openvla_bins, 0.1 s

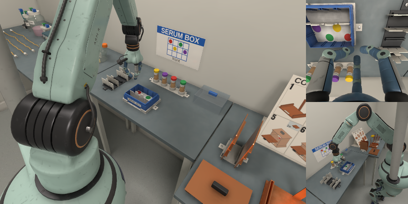R -99 -140 901, -3 74 67, -36 -63 68, 17, tips 0 -16 146, 14 8 146, -15 8 147. Base. Camera 601, 3 -75 -67

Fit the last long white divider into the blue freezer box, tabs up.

120 115 144 127 128 128 30 128 128 128 128 128 128 128 128 128 128 128 128
